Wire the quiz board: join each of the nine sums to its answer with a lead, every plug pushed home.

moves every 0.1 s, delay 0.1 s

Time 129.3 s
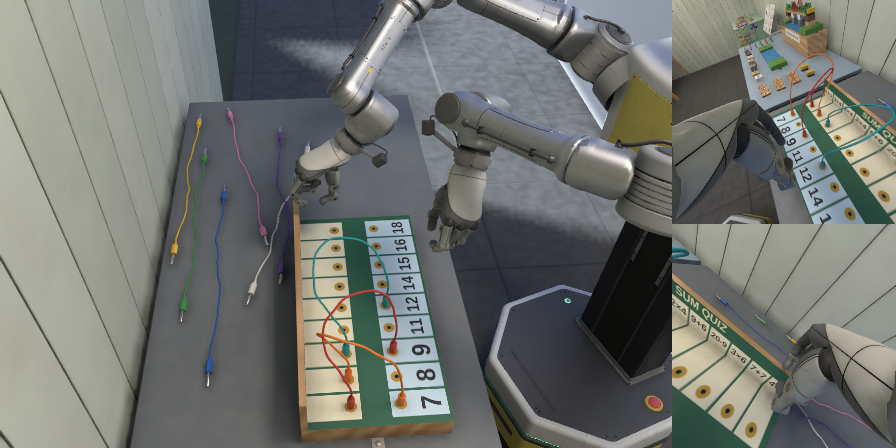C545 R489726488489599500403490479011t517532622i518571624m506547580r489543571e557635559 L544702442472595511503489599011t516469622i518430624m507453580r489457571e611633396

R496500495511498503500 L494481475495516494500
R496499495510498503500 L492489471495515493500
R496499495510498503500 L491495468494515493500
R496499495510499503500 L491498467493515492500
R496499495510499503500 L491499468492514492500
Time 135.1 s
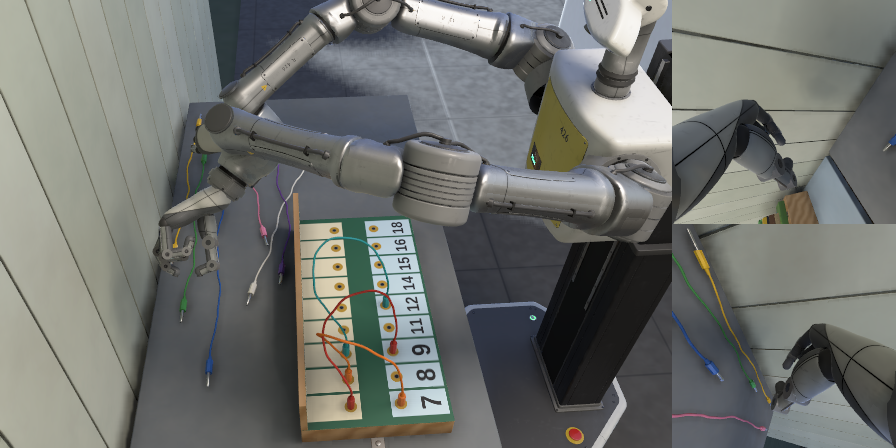C545 R432727535491571570400496492011t517532622i518571624m506547580r489543571e521644547 L440696413500571429600504504011t516469622i518430624m507453580r489457571e535635402

hold
hold
R501503501 L501506500
R501507501 L501514500
R501511500 L501521500
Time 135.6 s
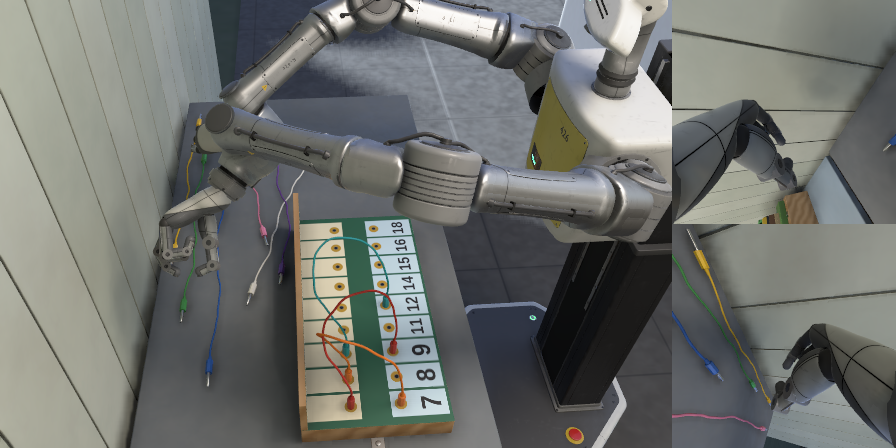C545 R432727536491571570400495492011t517532622i518571624m506547580r489543571e521644547 L440697413500571429600505504011t516469622i518430624m507453580r489457571e534637402

R500514500 L501526500
R500517501500501500500 L500532500
R501520502 L500537500
R501523501 L501542499
R501524501 L501545499
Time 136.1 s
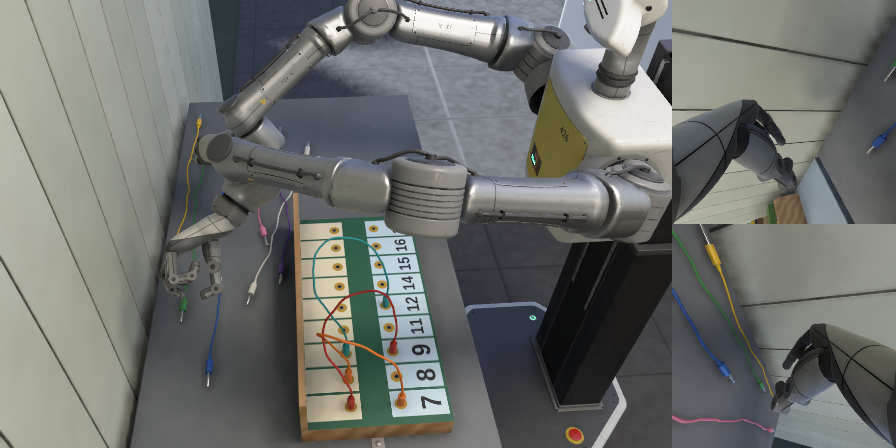C545 R432737536492571570400496493011t517532622i518571624m506547580r489543571e519652545 L440715413500571429600504505011t516469622i518430624m507453580r489457571e531646403

R500524501500501501500 L501545499
R500525501 L501545500
R501525501 L500546500500500501500
R501524501 L501546500
R501523501500500500500 L501543500
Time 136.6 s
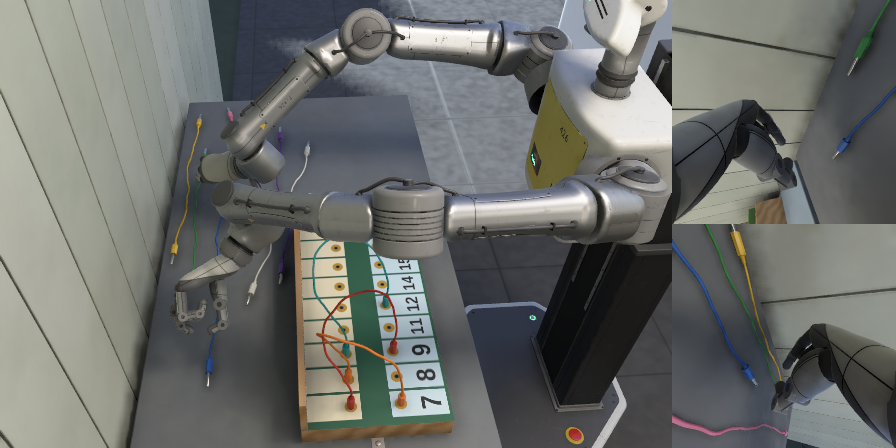C545 R431751536492571570400495494011t517532622i518571624m506547580r489543571e517663542 L439741412500571429600505505011t516469622i518430624m507453580r489457571e527661407

R501521501 L501540500
R501519500 L501535500
R501516500 L501529500500500500500
R502512500 L502522500
R502508500 L502516500
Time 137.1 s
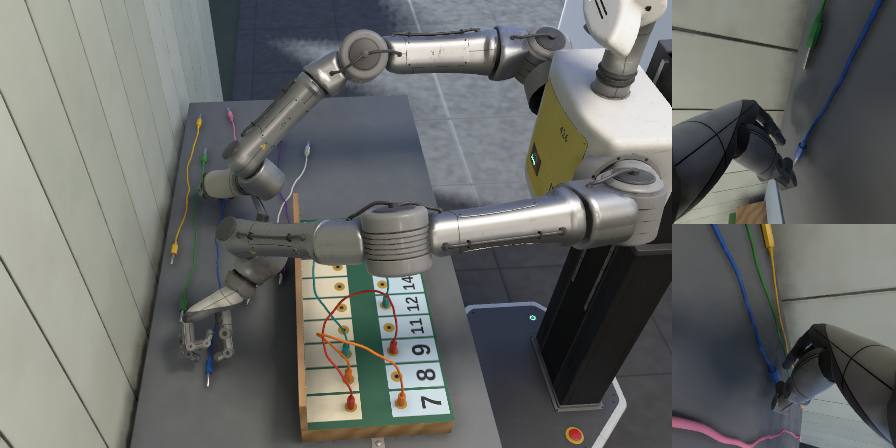C545 R431762536492571571400495494011t517532622i518571624m506547580r489543571e517671540 L439761412501570429600504505011t516469622i518430624m507453580r489457571e525674411

R502505500 L501510500
L501505500
R501501501
hold
Rt500499501
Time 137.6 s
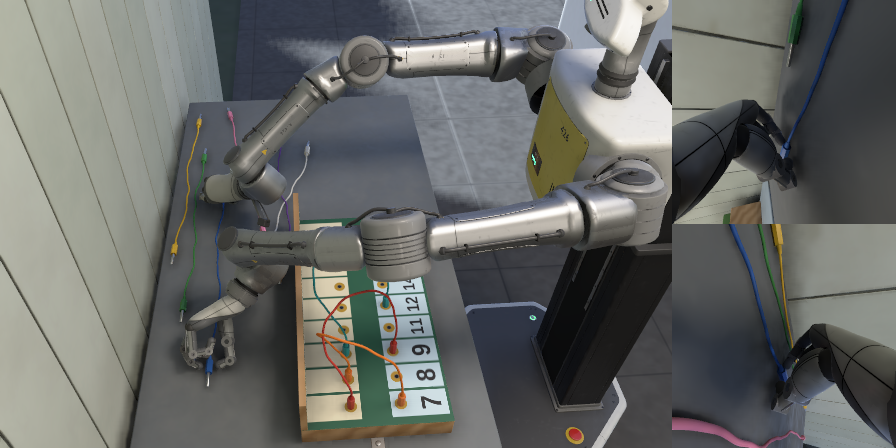C545 R431764536492571570400495494011t517532622i518571624m506547580r489543571e517673540 L439764412500570429600505505011t516469622i518430624m507453580r489457571e525677412

hold
Rt500500501i500498500 Lt500498500i500502500
Rt501504501i501494500 Lt501495500i500505500
L501500500
Rt501504500i501494499 Li501505500
R501501501t501505500i501494500 Lt501495500i501505500
Rt501505500 Li501505500
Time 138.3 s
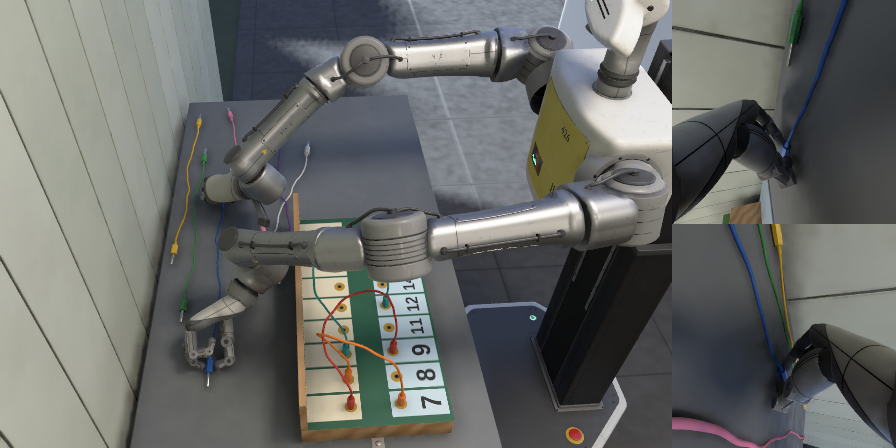C545 R431764536492571570400495494006t517533622i519565624m506547580r489543571e517672540 L439764412500571429600505505006t517466622i519435624m507453580r489457571e525677412

Rt501505500i501495500 Lt501495500i501505500
Rt500501500i500498499 Lt500499500i500501499
Rt500503499i500496498m500500499r500500499 Lt500497499i500504498m500500499r500500499
Rt501505498i501494497m500500497r500500497 Lt500496498i500506497m500500496r500500497
Rt500505498m500500496 Li501506498
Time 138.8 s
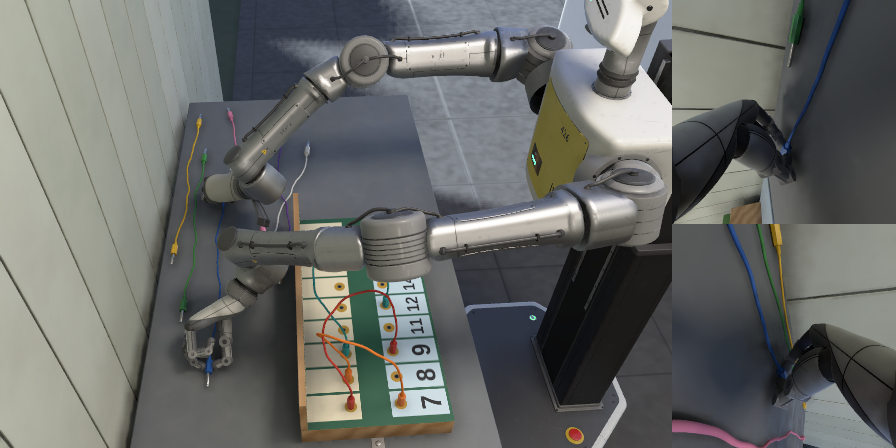C545 R431764536492571570400495494002t517537622i519563624m507547579r489543571e517672540 L439764412500571429600505505002t517463622i519437624m507453579r489457570e525677412

R501500500t500506498i501493497r500500497 L502499501t500494498i501506497m500500496r500500497
R501494499499501500500t501509498i502490496m500500497r500500497 L502494502501500500500t501491498i502509496m500500497r500500497
R502487497498501500500t501509497m500500497r500500497 L503486503502499501500t501491497m500500497r500500497
R503480495494501501500t500508498i501492497m500500497r500500497 L505476504505498502500t500494498i501506497m500500497r500500497
R505477494490502502500t500505499i500495498m500500497r500501497 L508471506509497503500t500497499i500504499m500500497r500499497
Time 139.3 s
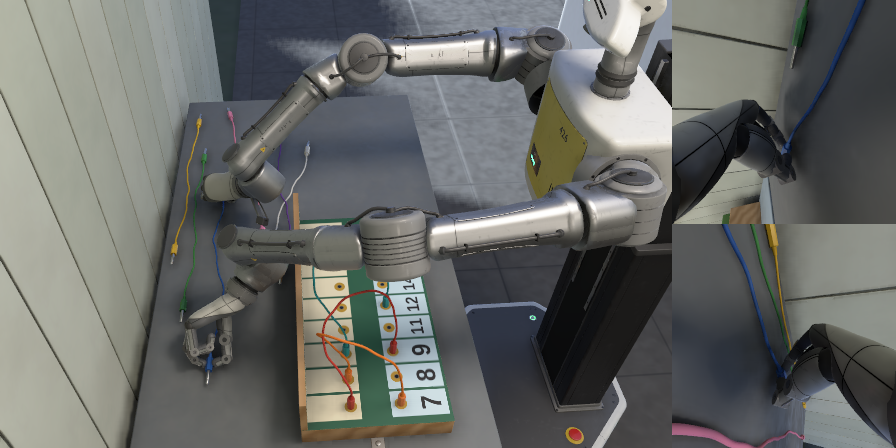C545 R431761535493572569400495495001t518538622i520562624m507547574r489543566e517668542 L439761413500572431600506506001t518462622i519438623m507453574r489457565e525672409

R504477493487504503500t500504499i500496498m500500497r500501497 L511468508513497504500t500496499i500504498m500500497
R504479490484505503500m500501497r500501498 L512468509515496505500t500495499i501505498m500499497r500499498
R504480488483505503500t500504498r500501499 L512469509517495506500t500494498i501507497r500499498
R505480489482505503500t500505498 L513470510517495505500t500493498m500499498
R505480493482505503500t500505498 L514469507517495505500t500492497i501508496r500499499
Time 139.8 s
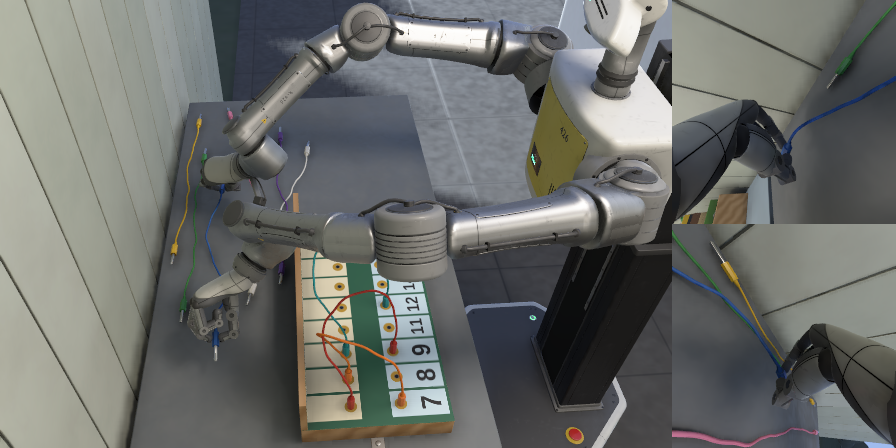C545 R433750529492588547401489505002t517537622i519562624m507548570r489545562e518656551 L445745418497588452598512515001t517463622i519438624m507452569r489455562e531657395

R505481497482504503500t500505499 L514469503518495506500t501491497i502509496m500499499r500498499
R504482498482504504500t500505499 L514469500518495506500t501491497
R504482498482505504500t500505499 L515470500517495505500t501490497
R504482498482505503500t500504498 L515470501517496505500t500490497
R504483498482505503500t500504498 L514470501518496505500t500490497
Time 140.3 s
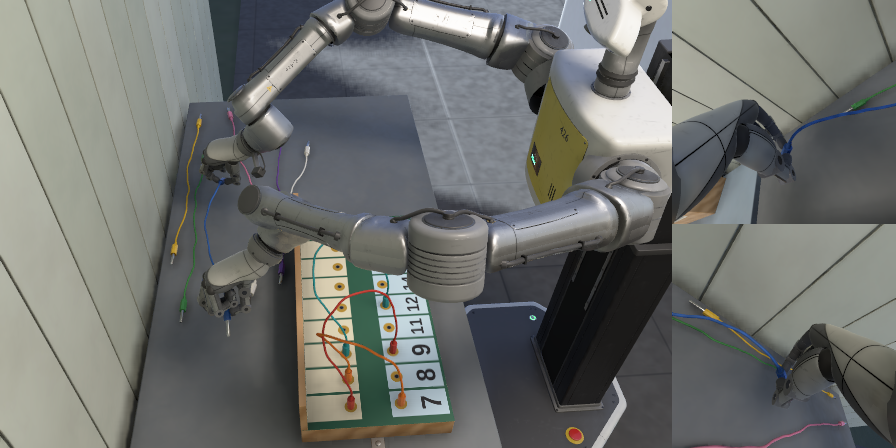C545 R434741525488598516403485518002t517537622i519562624m507548570r489545562e522649565 L452729421490598482595515528001t518462622i519438624m507451568r489453560e541649379

R504483497482505503500t500505498 L515470502518495505500t500490497
R504483497482504503500t500504499 L515471502517495505500t500491497
R504483496482504503500t500504499 L515471503517495506500t500491497
R504484496482505503500t500505499 L514471504517496506500t501491496
R505484495482505503500t500505499 L514471504517496505500t501491496
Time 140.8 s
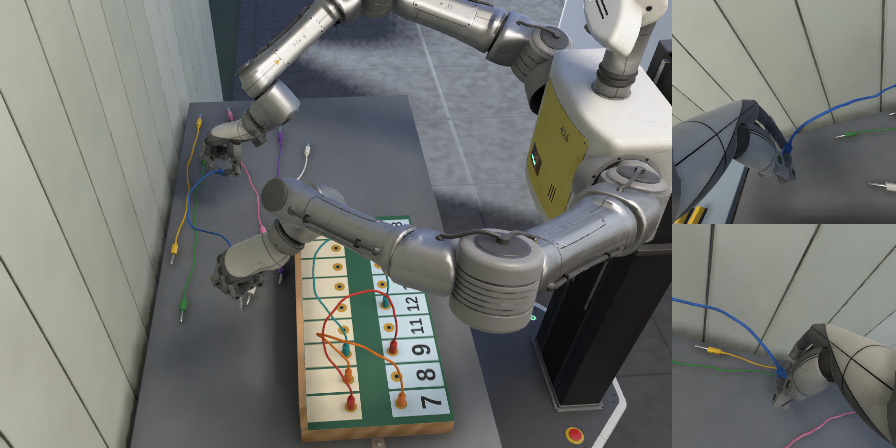C545 R436732522482597484406487531002t517537622i519562624m507548570r489545562e526646577 L459713423480597513590513541001t518462622i519438624m507451568r489453560e553645365

R505484494482504504500t500504498e506499515 L515472504518495505500t501491497
R505484494482504504500t500504498 L515472505518495506500
R505483494482505503500 L514472506517496506500
R505484494483505503500 L514473506517496505500t501490497
R504486494484504503500 L514475506516496505500t501491497i501508496
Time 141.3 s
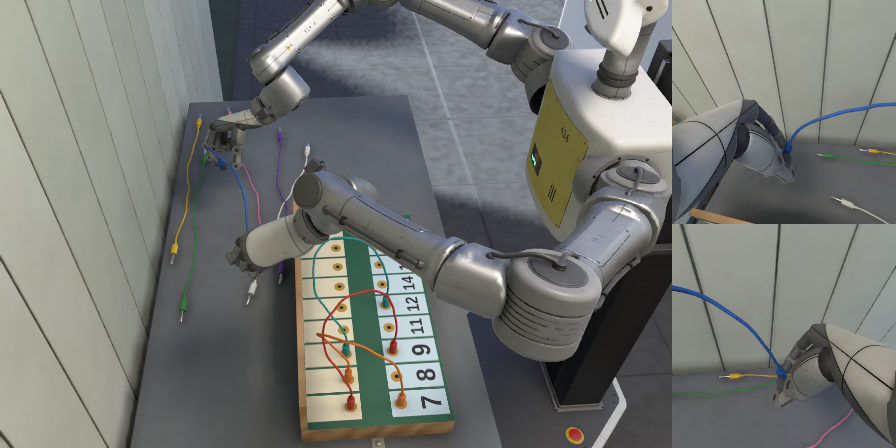C545 R437723517473585456410494543002t517537622i519562624m507548570r489545562e530646586 L466697427468585541585507552001t518462622i520438624m507451568r489453560e565643356

R504488494485504503500 L512478505514497505500t501492498i501507497
R504490496488503503500 L510482504511497504500t500496498i500504498
R503492497491502502500 L507486503508498502500m500500501r500501501
R502494499494502501500 L505490502506499502500t500496498m500501501
L503495502m500501502
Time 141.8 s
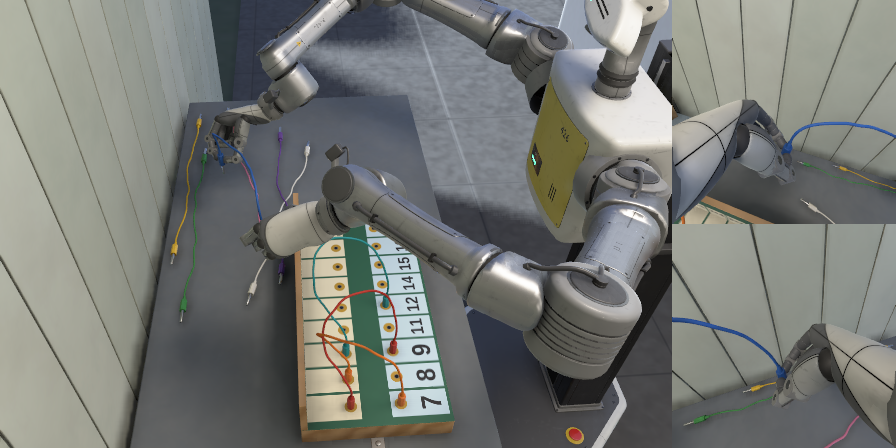C545 R438717514466572440413500549002t517537622i519562624m507548570r489545562e532648591 L471687430460572556582501558002t517463622i519438624m507451568r489454561e571643352

R501499500499500501500 L502498501501500500500r500500501
R501499500
hold
hold
hold
B493500505
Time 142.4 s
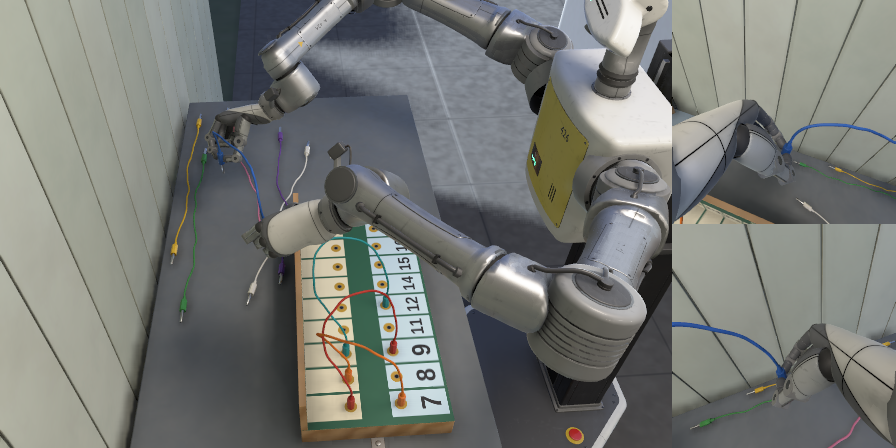C545 R438716514465571438413500550002t517537622i519562624m507548570r489545562e532649592 L471686430459571558582500558002t517463622i519438624m507452570r489454562e571643351

B482499513
R504497500500500500500 B469499522
Rt500505499m500500501 B457498530
B448498536
B442497541
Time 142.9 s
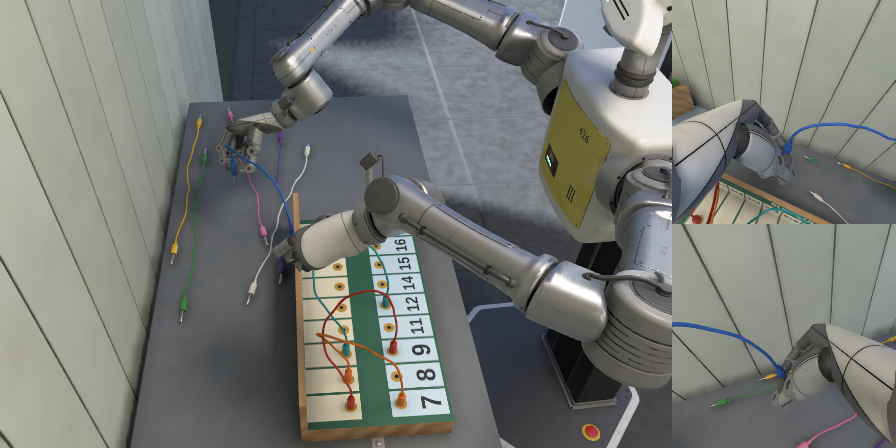C545 R452716500470571436410500543002t517537622i519562624m507548570r489545562e542648584 L491686419455571554577500564002t517463622i519438624m507452570r489454562e603643348

Rt500504499 B438497544
B437497544
R501500501 B440497542
Rt500505498 B445497540
Rt500505498 B452497535
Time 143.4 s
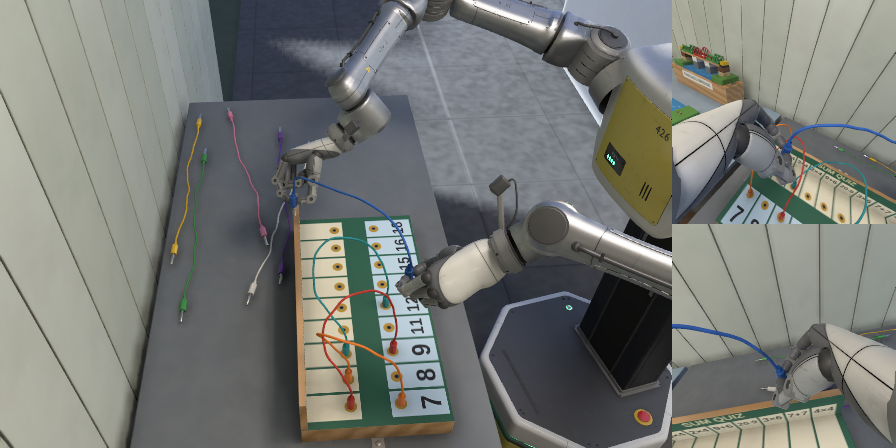C545 R486716474480571432404500528002t517537622i519562624m507548571r489545562e560649572 L538686401447571546566500575002t517463622i519438624m507452570r489454562e658643349

Rt500505498 B461498527
Rt500504499 B474499519
Rt500504499 B487500510
Rt500504499
Rt500504499
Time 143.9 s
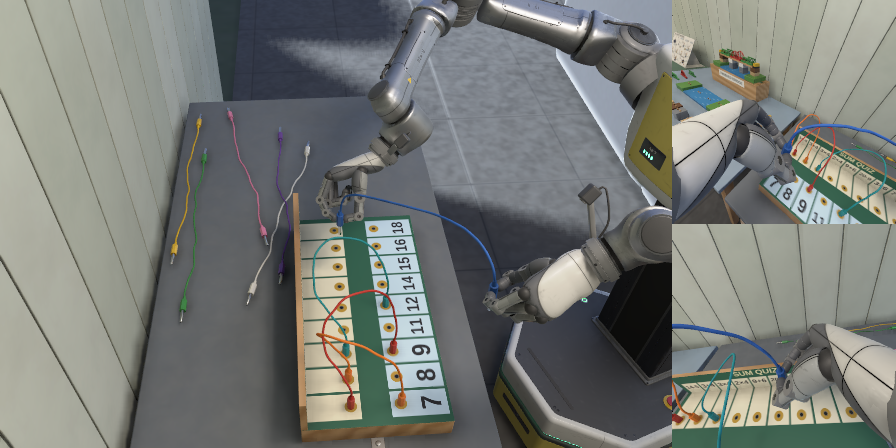C545 R503716465486571431402500520002t517537622i519562624m507548571r489545562e567649567 L560686395443571542560500580002t517463622i519438624m507452570r489454562e678644352

Rt500504499
Rt500504499
Rt500505498
Rt500505498
Rt500505498
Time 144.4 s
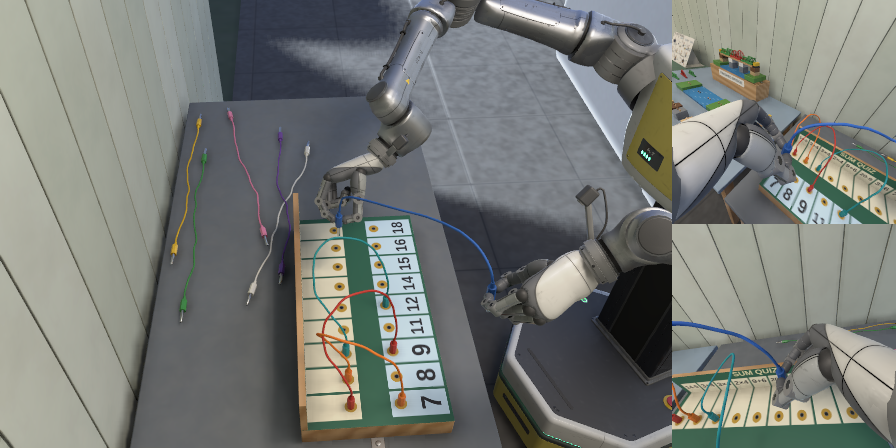C545 R502716465486571431402500520002t517537622i519562624m507548571r489545562e567649568 L559686395443571542560500580002t517463622i519438624m507452570r489454562e678643352

Rt500504499
Rt500504499
Rt499504499
Rt500504499
R501501501t500504499 L501501501
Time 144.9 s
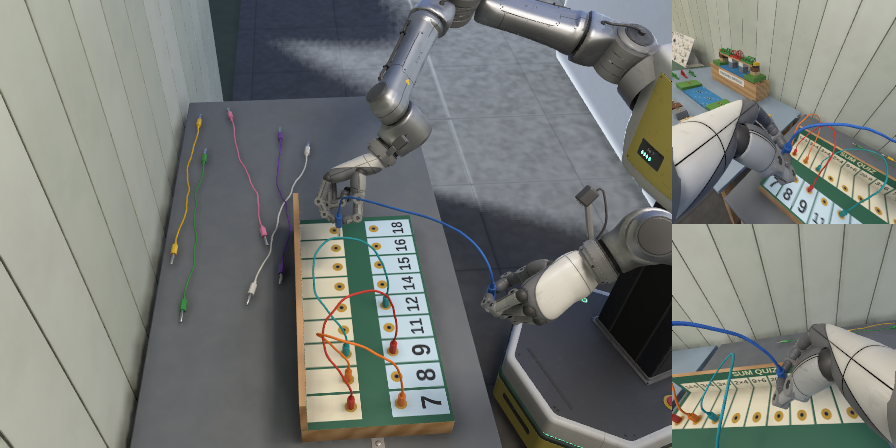C545 R502716465486571431402500520002t517537622i519562624m507548571r489545562e567649568 L559686395443571542560500580002t517463622i519438624m507452570r489454562e678643352

R501506501t500505498 L501507501
R501512501t499505498 L501514501
R501518500t499504498 L501522501
R501524500t499504499 L501530501
R501531501t499504499 L501538501
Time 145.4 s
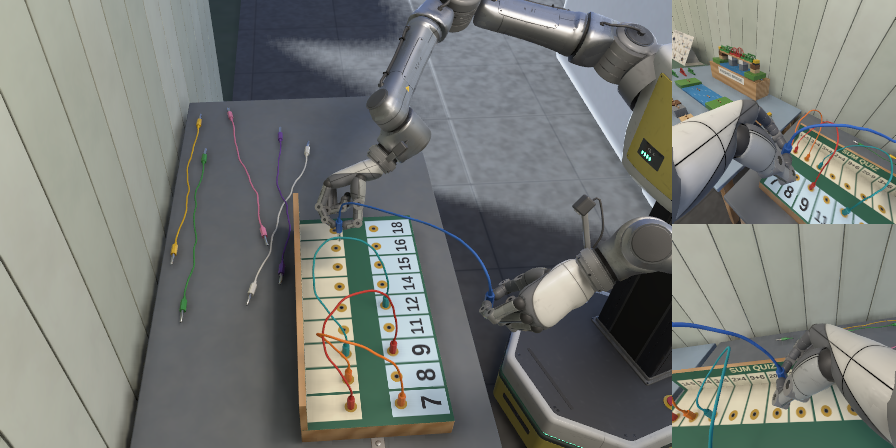C545 R502723465486571431402500520002t517537622i519562624m507548571r489545562e566654567 L559694395443571542560500580002t517463622i519438624m507452570r489454562e677648351

R502534497t499505499 L501544501
R503530485t499505499 L501546501e489521498
R504521474t499505499 L502547501t500495498e488521499
R504512467t499506498i501495498m500500499 L502547501t500494498i501506498
R505505463t499504498i501496498e497509462 L500546501t500495498i501505498
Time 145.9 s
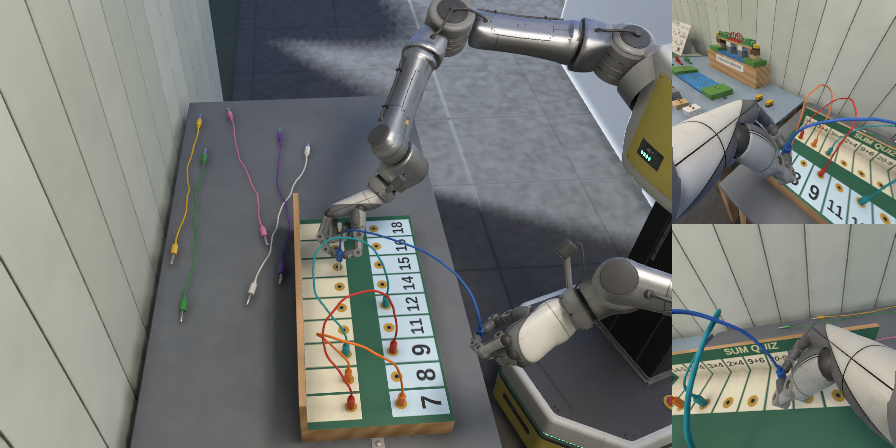C545 R503738456486571431402500520002t517537622i519562624m507548571r489545562e563665557 L559719395444571542560500580002t518463622i519438624m507452570r489454562e672659350

R505501461t499504498e499505460 L493543500t500494499i501506498m500500499r500500499
R504500462t499505499i501495498 L484535499t500495499i501505498
R503500467t499505499 L474522499t500494498
R503500472t499505499i500496499 L469510499t500493498i501507497m500499499
R503499478t499504498i500496498 L472503499t500492497i501508496
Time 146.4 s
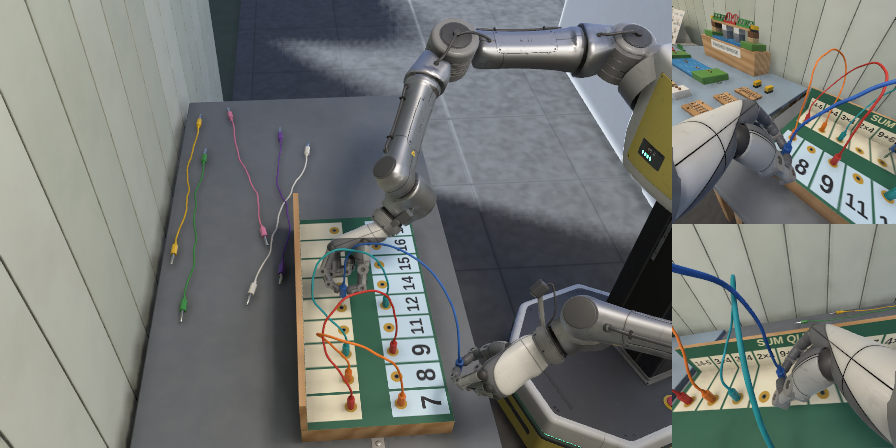C545 R504740436486571431402500520002t517537622i519562624m507548570r489545562e563667539 L550738395444571543560499580001t517463622i519438624m507452569r489454561e661670353

R503498483t499504498m500500501 L479499500t500491497i502509496r499499499
R503498488t499504499 L485498499t500490496
R502499492t499504499 L490498500t500491497i502508496m500500499
R501499495t499505499 L493499501t499494498i500505498
R501499498t499505499 L496499501t500496499i500504499m500501500
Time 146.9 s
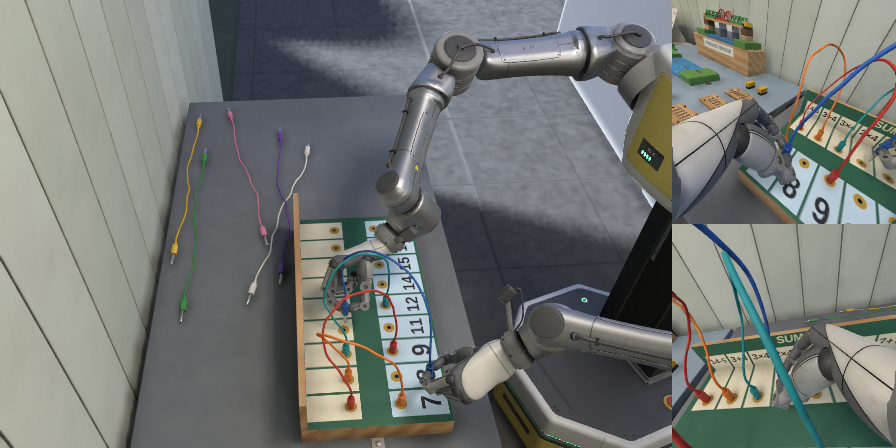C545 R505740428486571431402500520002t517537622i519562624m507547570r489545562e563669532 L540739394444571542560500580001t518462622i520438624m507451568r488453560e655672355

R501499500t499505499 Lt499496499m500501502r501501501
Rt499504498 Lt500496499i501504498
Rt499504498 Lt500496498r500501502
Rt499504498 L500499501t500496498m500500501
Rt499504499 Lt500496499
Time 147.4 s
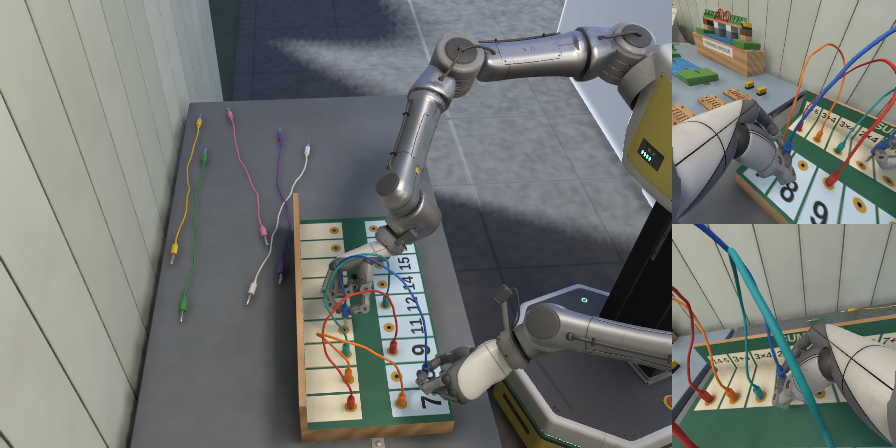C545 R505740427486571431402500520002t517537622i519563624m507547570r489545562e564669532 L539739394443571542560500580002t517463622i519438624m507452570r489454562e655672356

Rt499504499 Lt499495499
Rt499504499 Lt499495499
Rt499504499 Lt499495498
Rt499504499 Lt499495498
Rt499504499 Lt499496498
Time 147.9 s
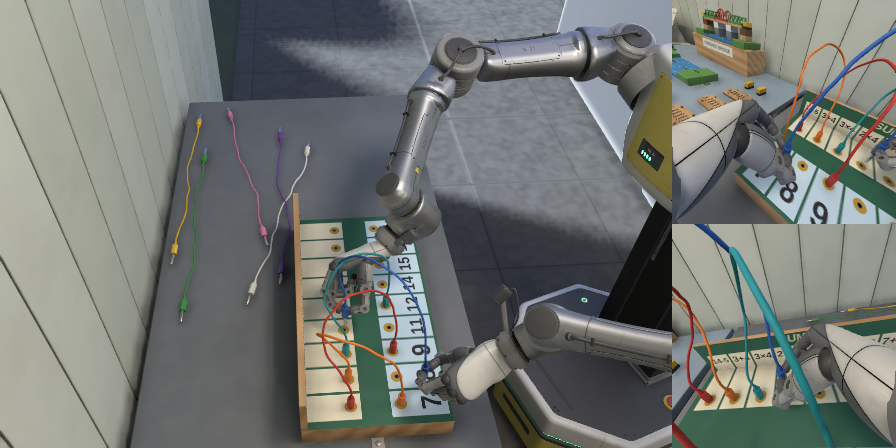C545 R505740427486571431402500520002t517537622i519563624m507547570r489545562e563669532 L539739394443571542560500580001t517463622i519438624m507452570r489454562e655672356

Rt499504499 Lt499496499
Rt499504499 Lt499496499
R501499502t499505498 Lt499495499
Rt499505498 Lt499495498
Rt499504499 Lt499495498
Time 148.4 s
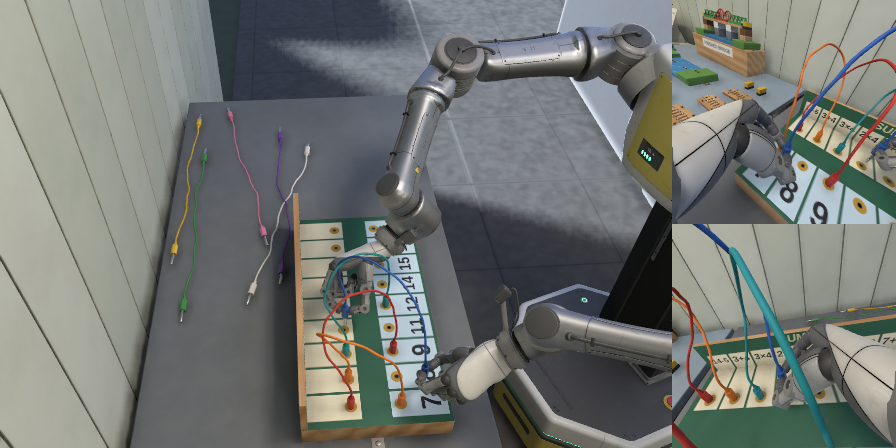C545 R505740427486571431402500520002t517537622i519563624m507547570r489545562e563669532 L539739394443571542560500580002t517463622i519438624m507452570r489454562e655672356

Rt499505499i501495498 Lt499496498
R501501501t499505499m500501499 Lt499496499
R500504501499500500500t499505498 Lt499496499
R500506502499500499500t499505498r500501499 Lt499495499
R500506502499500499500t499505498m500500499 Lt499495499
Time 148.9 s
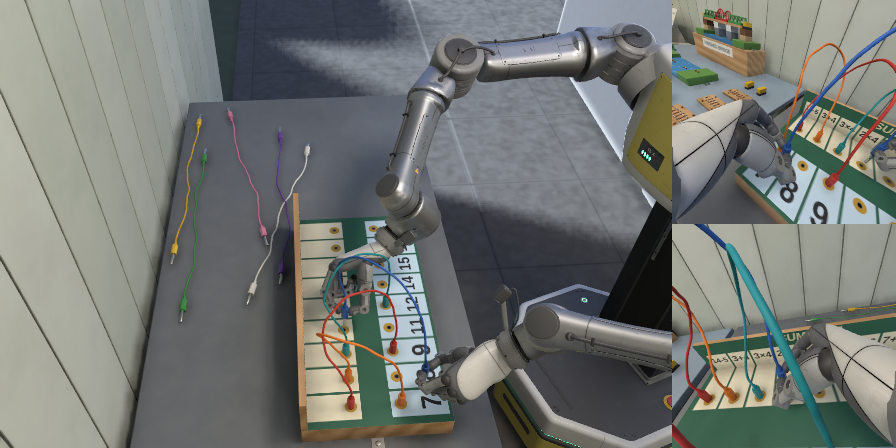C545 R504741427486570430402501520002t517537622i519563624m507548570r489545562e563670532 L539739394443571542560500580002t517463622i519438624m507452570r489454562e655672356

R501505501499500499500t499505499 Lt500495499
R501503501t499505499 Lt500496498
R501503501t499505499 Lt500496498
R501504501t499505498 Lt500496498
R501504501t499505498 Lt499496499
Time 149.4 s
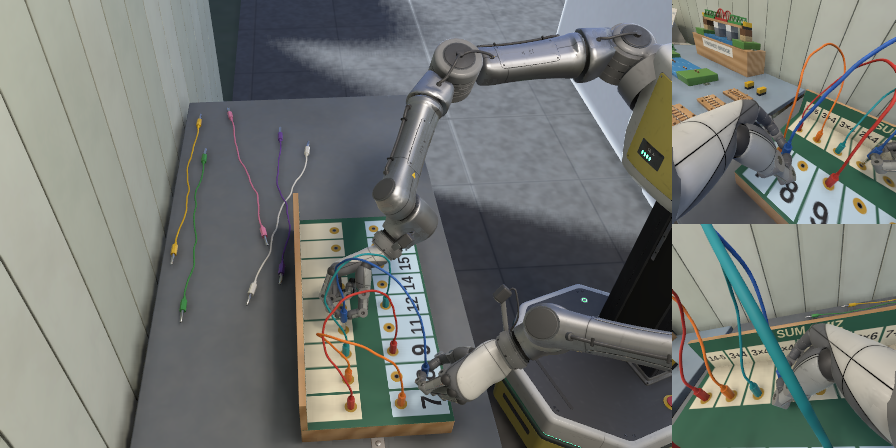C545 R504744427487570430402502520002t517537622i519563624m507548569r489546561e563673531 L539739394443571542560500580002t517463622i519438624m507452570r489454562e655672356

R501503502t499505498 Lt499495499
R502502502t499505498 Lt499495499
R502501501t499505498 Lt500495499
R501500501t499505498 Lt500496498
Rt499505499 Lt500496498
